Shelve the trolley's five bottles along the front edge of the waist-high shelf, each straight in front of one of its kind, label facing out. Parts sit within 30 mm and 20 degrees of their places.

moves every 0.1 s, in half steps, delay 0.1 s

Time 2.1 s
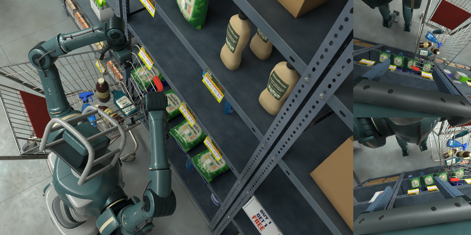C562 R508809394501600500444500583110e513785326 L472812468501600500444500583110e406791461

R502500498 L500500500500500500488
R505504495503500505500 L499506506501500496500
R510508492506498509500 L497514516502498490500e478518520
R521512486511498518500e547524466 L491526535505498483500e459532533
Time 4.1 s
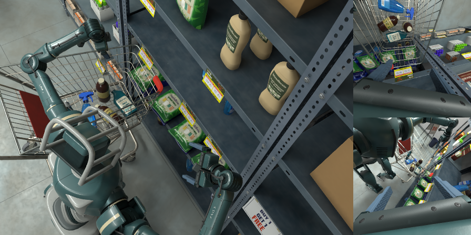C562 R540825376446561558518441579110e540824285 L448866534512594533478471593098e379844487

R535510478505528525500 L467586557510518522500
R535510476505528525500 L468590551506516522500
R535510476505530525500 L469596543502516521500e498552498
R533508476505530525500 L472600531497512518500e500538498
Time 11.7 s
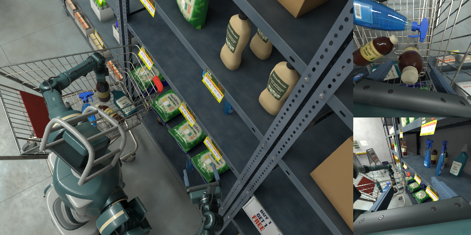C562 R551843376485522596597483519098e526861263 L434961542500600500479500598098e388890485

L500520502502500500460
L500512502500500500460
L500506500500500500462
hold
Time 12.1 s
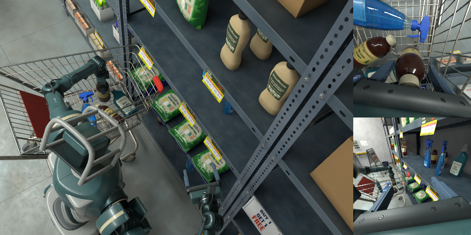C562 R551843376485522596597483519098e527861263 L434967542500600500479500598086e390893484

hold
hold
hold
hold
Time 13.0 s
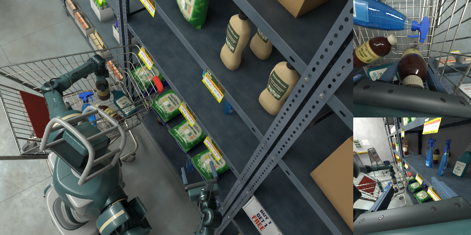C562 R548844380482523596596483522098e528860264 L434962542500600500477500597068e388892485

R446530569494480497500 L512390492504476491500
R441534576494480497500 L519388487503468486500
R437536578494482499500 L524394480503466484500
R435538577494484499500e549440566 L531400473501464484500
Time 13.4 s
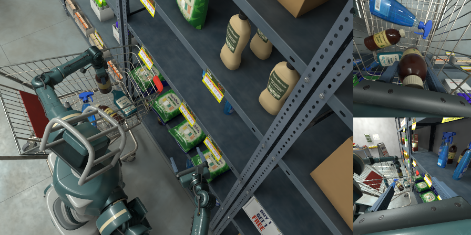C562 R536851396469527591591483537098e537849271 L437940540508600503459501591068e381881485

R435538573494488497500 L535410466499464486500
R435538573496490497500 L538414462499464486500
R431540573498492498500 L539420456496462487500
R432540571500496498500 L542426451494462487500
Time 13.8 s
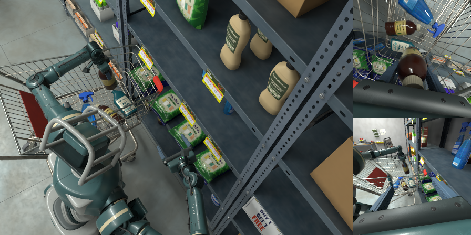C562 R522859412460531587587483546098e547838287 L443921533517598507436506577068e376877484

R432540569503498496500 L543428443492464488500
R432540569505498497500 L544430437492464490500
R432538569507500497500 L546430429489462492500
R432538571509502498500 L545434425487462492500
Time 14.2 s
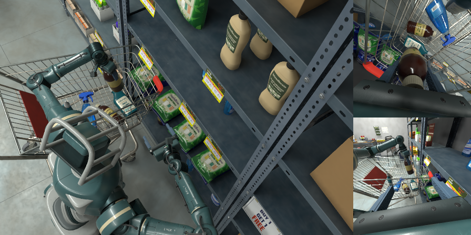C562 R508868427459530586586480548098e554832309 L453906521523597507419515556067e377877484

R434538571511502498500 L543436421485462493500
R435536573513504496500e500514630 L544436419485462495500
R440530570517504497500e494526621 L542438418484462497500
R447526565517504497500e488528608 L536440417484462497500
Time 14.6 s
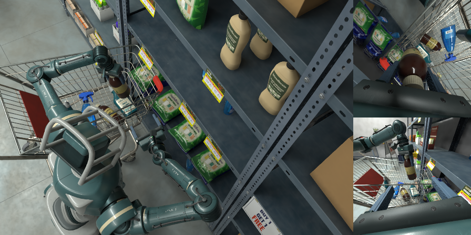C562 R493876443461524589586475544098e556831336 L462893504526597503407524530068e379867488

R459518557515504497500e483530588 L534442419485462495500
R470512549513504496500 L531442422485460495500
R481506537511504498500 L527446430485460495500
R487502526508504500500 L524450437487462495500
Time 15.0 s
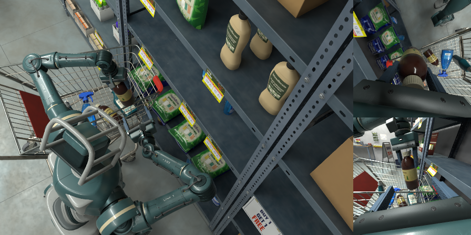C562 R485880454464515592586469539098e553837356 L469881487528596500404528500068e380846489

R493500513 L520456447489464494500
L514462460489466492500
L509472473491470492500
L507480485493476493500
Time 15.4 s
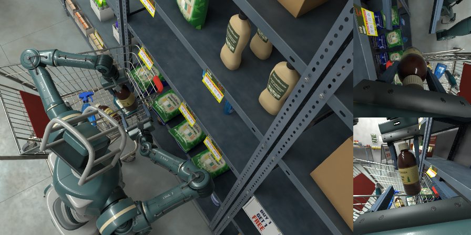C562 R484880457465513593587468537098e552839360 L473873476532595499408531474068e382834486

L505488493497482495500
L503492496498488498500
L500494498498494498500
hold
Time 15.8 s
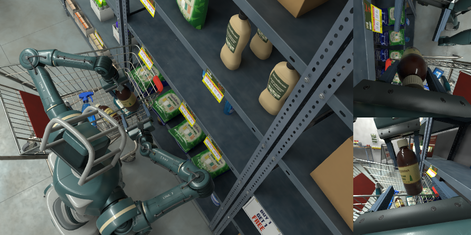C562 R484880457465513593587468537098e552839360 L473872474534594501413532463068e382832485

hold
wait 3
R502502498
hold
hold
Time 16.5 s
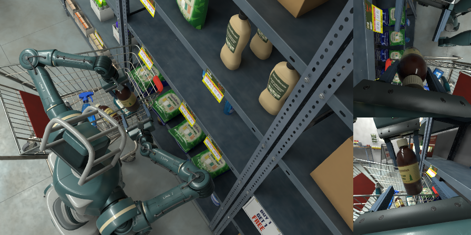C562 R484880457465513593587468537098e552839360 L473872474535594500413532462068e381832485

hold
R491504517
R481510535502498500500
R473516558
R468516571
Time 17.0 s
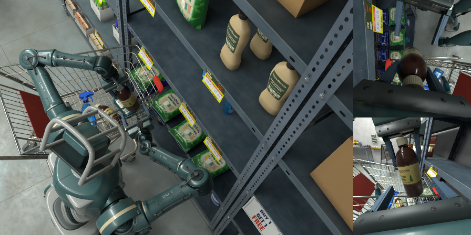C562 R483881460465512593587468538098e551841363 L473872474535594500413532462068e381832485

R469512569
R475508558
R484506542
R491502527500500500460
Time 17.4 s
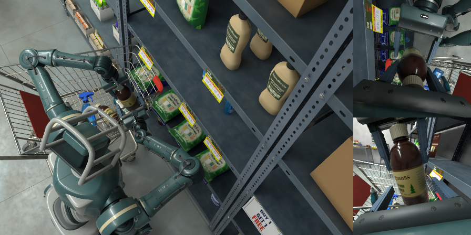C562 R477884475464512593587468538098e544846375 L473872474535594500413532462068e381832485

R495500513500500500460
R497500506500500500460
hold
hold
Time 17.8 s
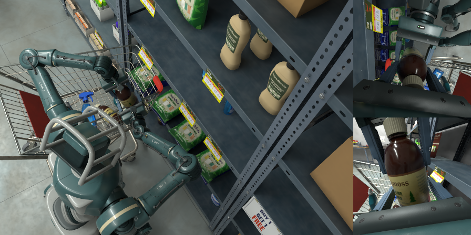C562 R475884479464512593587468538079e542847378 L473872474535594500413532462068e381832485

hold
hold
hold
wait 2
L500500500500500500532
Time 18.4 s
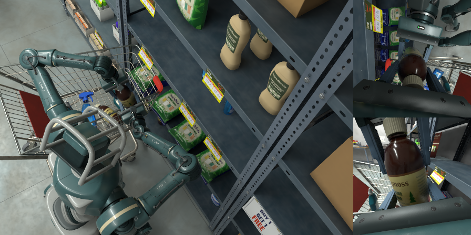C562 R475884479464512593587468538066e542847378 L473872474535594500413532462067e381832485

hold
hold
hold
hold
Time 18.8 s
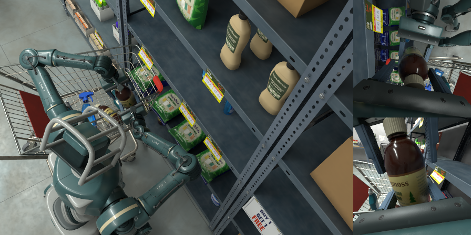C562 R475885478464513592587468538067e542847378 L473872474535594500413532462091e381832485

hold
L500500498
hold
hold
hold
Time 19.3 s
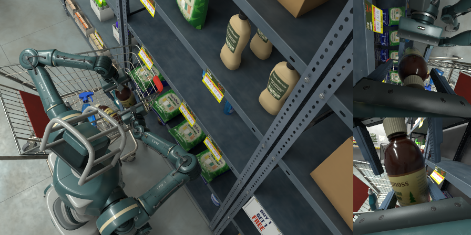C562 R475884479464512593587468538067e542847378 L474872474535594500413532462099e381832485

hold
L498498500
L494484499
R500498500 L488466500
L480442500
R502498498 L474424499
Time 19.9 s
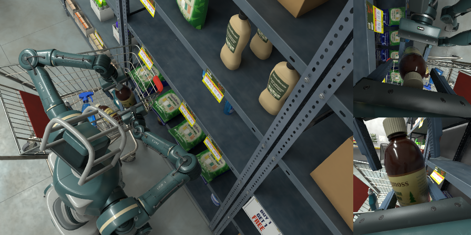C562 R475884479464512593587468538067e542847378 L472868474535594500413532462099e381832485

R514494499500504502500 L472418499
R531490496498506502500 L474426499502502500475
R556484494497510504500 L480454500504508501500
R577480492497516506500 L487482502507516505500
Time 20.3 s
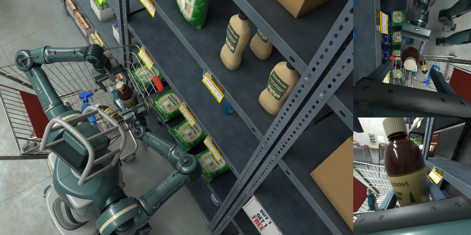C562 R478884478466513593588468536067e543846377 L466852474535594500413532463095e378829482

R595472491498520510500 L493508507510524510500
R604470489502522513500 L492524509512530510500
R610468488503526515500e530492447 L490538512512534512500
R608470488505528517500e525496452 L489548516512534512500
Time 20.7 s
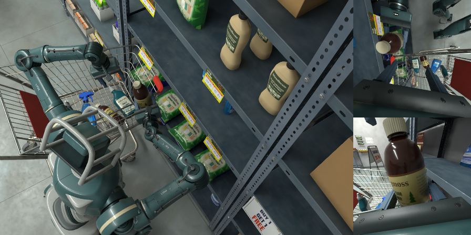C562 R497879476478512597594475524067e549843367 L464852475530595502407530480074e379828482

R607468485507528518500e526504450 L488554518510534514500
R607468484509528518500e523510451 L486558518509536516500
R601468482511526518500e521512453 L485560517507536516500
R591470483509522516500e515512462 L483562517507536516500
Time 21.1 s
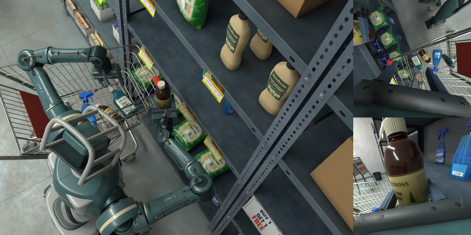C562 R521873473497506600599487503067e555843356 L462864479520598503402520507074e380833485

R574476485508518514500e512506468 L485560517505534515500
R561480489506516511500 L483560517505534515500
R544486494503512507500 L481560517503536517500
R529490497501508504500 L481562517503536517500
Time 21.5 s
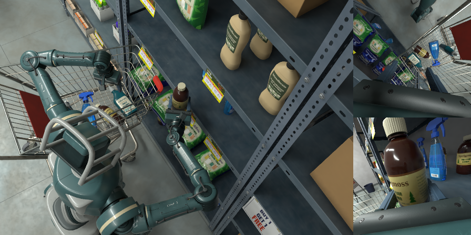C562 R538868470512501599599498488067e557845349 L458877483509599504406508533074e380839487

R514494499 L481560517503536517500
R504498499502502500500 L479558514501534514500
L479558514501534516500
L479558514501536516500e507514505
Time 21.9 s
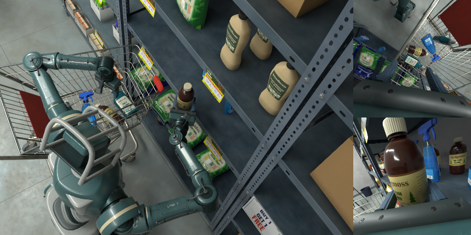C562 R542867469515500599599500485067e558845348 L454890487498600505418496556074e381844489

L477554514501536516500
L475554512499536516500
L475552512499534516500
L475550512499534516500
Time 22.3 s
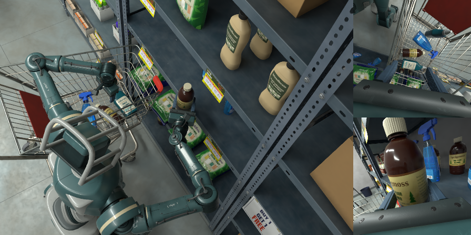C562 R541867469515500599599500485067e558845348 L450902490487599507436486576074e382846490

L475548512497536516500
L473548511497536516500
L471546511497536516500
L472544509497536516500
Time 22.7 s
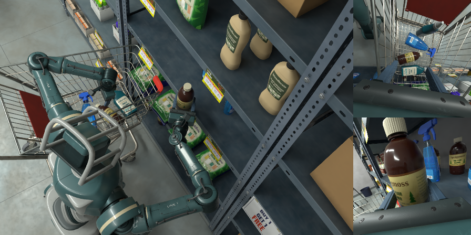C562 R541867469515500599599500485067e558845348 L444913493477597511461481590074e383846490

L472542507495536513500
L470540507495534513500
L468538506495534513500
L469538504495536515500
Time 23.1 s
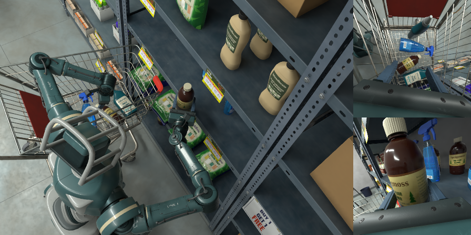C562 R541867469515500599599500485067e558845348 L438923494470594515488480597074e384848491

L467536502495536513500
L465532502495536513500e496498497
L463528501495536513500e504480499
L459526500495536513500
